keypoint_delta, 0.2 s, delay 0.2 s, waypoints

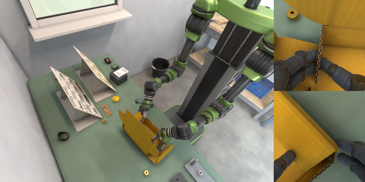R 107 973 582, -25 93 -27, -3 27 96, 63, tips 0 -45 145, 12 36 146, -12 35 146. L 182 980 355, -49 76 -42, -65 0 76, 0, tips 0 6 144, 12 -8 147, -12 -9 146. Base. Camera 1829, 6 76 64, 100 -8 0

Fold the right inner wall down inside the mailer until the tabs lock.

R497511498500515531504497509t500510500i500499500m500500500 L499501499500502501500502501t500484492i500515494m500515493 B500500500
